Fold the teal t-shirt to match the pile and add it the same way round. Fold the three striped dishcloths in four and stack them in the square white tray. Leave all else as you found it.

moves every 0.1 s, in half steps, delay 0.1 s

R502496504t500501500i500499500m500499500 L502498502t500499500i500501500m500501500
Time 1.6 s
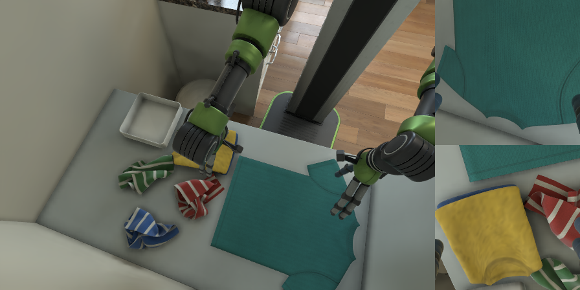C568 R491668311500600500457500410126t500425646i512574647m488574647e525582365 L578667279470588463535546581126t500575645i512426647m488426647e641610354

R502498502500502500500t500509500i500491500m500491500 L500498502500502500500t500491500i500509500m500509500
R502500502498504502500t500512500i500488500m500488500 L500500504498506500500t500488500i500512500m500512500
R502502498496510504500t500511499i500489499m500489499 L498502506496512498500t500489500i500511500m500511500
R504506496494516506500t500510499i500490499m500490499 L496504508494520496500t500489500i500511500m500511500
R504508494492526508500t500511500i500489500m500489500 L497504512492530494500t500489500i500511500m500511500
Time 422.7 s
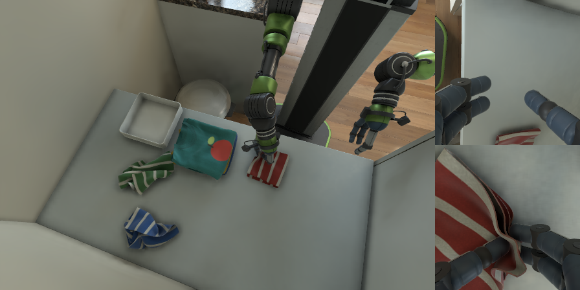C568 R532705321502600495460506591001t500493640i512510643m488511643e547629420 L604677318488591460474458413034t500526645i512475647m488475647e698612356

R502502496498500500500t500486504i500510503m500510503
Rt500487503i500508502m500510502
R500504500t500489502i500506501m500509502
Rt500492502i500505501m500509502
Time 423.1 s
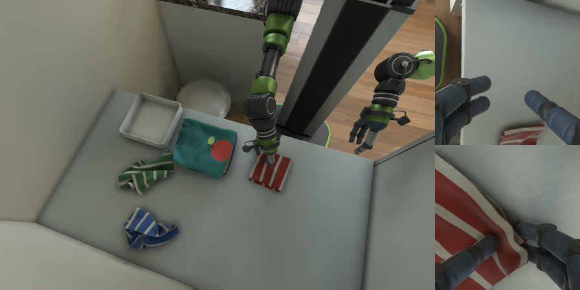C568 R533705320502600493460507591020t500481644i512518646m488517645e547629420 L604677318488591460474458413034t500526645i512475647m488475647e698612356

Rt500494502i500505502m500508503
Rm500508503
Rt500501499i500500501m500502501
Rt500507498i500496499m500497500
Rt500509498i500495499m500496500
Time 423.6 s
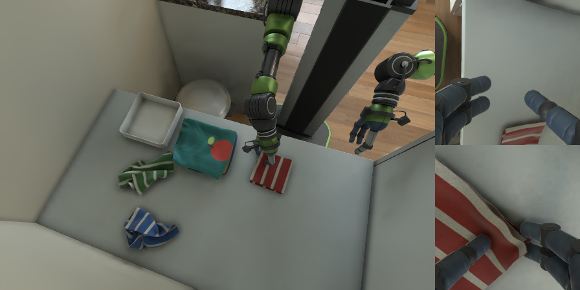C568 R533705319502600493460507591029t500474646i512521646m488520646e546629420 L604677318488591460474458413034t500526645i512475647m488475647e698612356

R500506504t500506499m500497500
hold
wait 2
R500504502t500500501m500501501
R502504500498500498500t500497501i500502501m500503501
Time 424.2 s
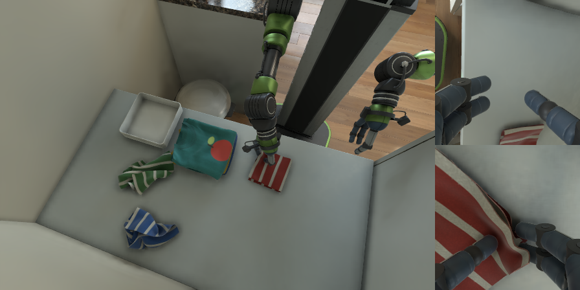C568 R533705320502600493460507591017t500482644i512516645m488516645e547629420 L604677318488591460474458413034t500526645i512475647m488475647e698612356

R502504498t500503500i500498500m500499501
R502504496t500509497i500493498m500494499
R502504496498500498500t500518492i500486495m500487496
R502504496496500498500t500524488i500480492m500482493
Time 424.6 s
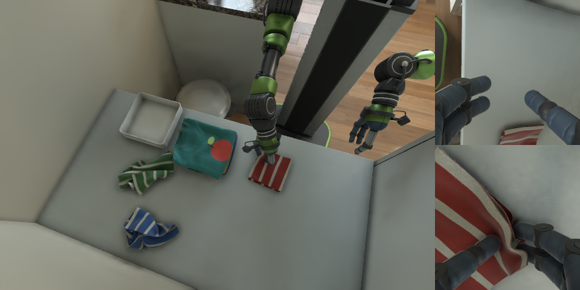C568 R533705319503600492460508591009t500486643i512513645m488513645e547629420 L604677318488591460474458413034t500526645i512475647m488475647e698612356

R502502496m500484493
R502500496494500498500t500515492i500486494m500485494
R502502496494500498500t500516492i500485494m500484494
R502504496492500496500i500485493m500484493
